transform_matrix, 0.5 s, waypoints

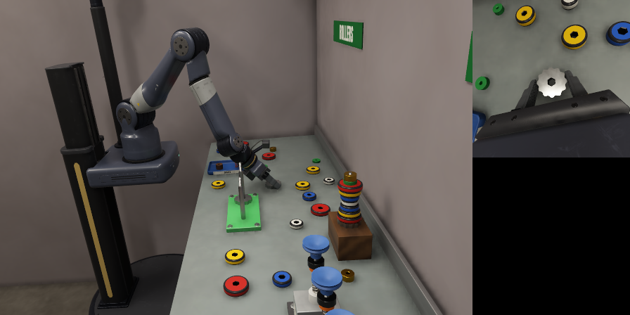R 543 -130 16, 60 25 -76, 39 -92 0, 57. Base. Camera 487 -1329 580, -5 93 -36, 100 2 -9
matrix: 0.701 0.391 0.597 0.543 0.300 -0.920 0.251 -0.130 0.648 0.003 -0.762 0.016; gripper: 0.057
base: 0.000 0.000 0.000

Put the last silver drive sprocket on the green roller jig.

matrix: 0.717 0.338 0.610 0.518 0.258 -0.941 0.218 -0.165 0.647 0.002 -0.762 0.150; gripper: 0.049
